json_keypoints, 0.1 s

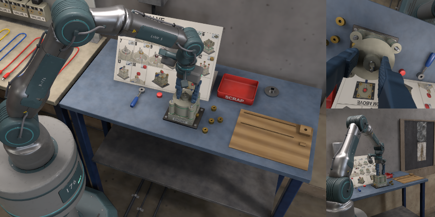R 463 369 111, -9 0 -100, -100 1 9, 43. Base. Camera 730 -508 1055, -24 62 -75, 94 35 -1
{"arm": {"points": [474.0, 368.6, 230.2, 494.5, 368.3, 107.9, 432.0, 369.2, 113.5]}, "base": [0.0, 0.0, 0.000]}

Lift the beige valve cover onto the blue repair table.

{"arm": {"points": [474.3, 368.5, 230.7, 483.4, 368.3, 109.4, 443.8, 368.8, 112.9]}}
